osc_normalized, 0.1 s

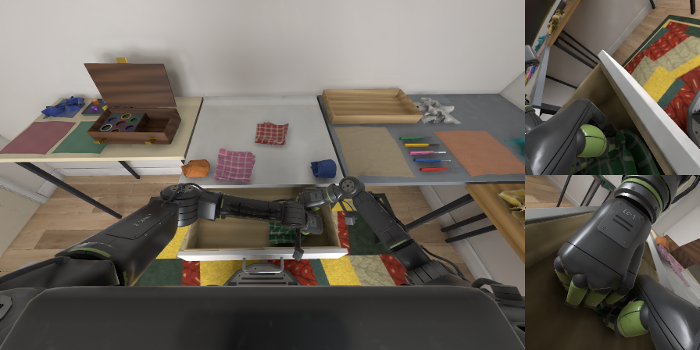R 381 -163 691, 5 14 -99, -1 99 14, 0, tips 16 38 124, 21 52 126, 4 52 124, -12 47 122, -28 49 109. L 301 -160 690, 16 14 -98, -2 99 13, 0, tips 13 -39 126, 19 -52 126, 3 -52 127, -13 -47 122, -28 -49 109. Base. Head 0 55. Camera 93 -2 1362, 57 0 -82, 0 -100 0

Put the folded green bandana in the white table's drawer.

[-0.001, -0.002, -0.001, -0.006, 0.001, -0.001, 1.00, -0.004, -0.060, 0.019, 0.004, 0.054, 0.015, -0.001, 0.032, 0.007, -0.003, 0.044, 0.003, -0.003, 0.035, 0.003, 0.001, -0.002, 0.003, -0.013, -0.001, -0.001, 1.00, -0.004, 0.075, 0.022, 0.006, -0.066, 0.017, -0.001, -0.052, 0.010, 0.000, -0.032, 0.000, -0.003, -0.031, 0.003, 0.000, 0.000, 0.000, 0.000, 0.000]
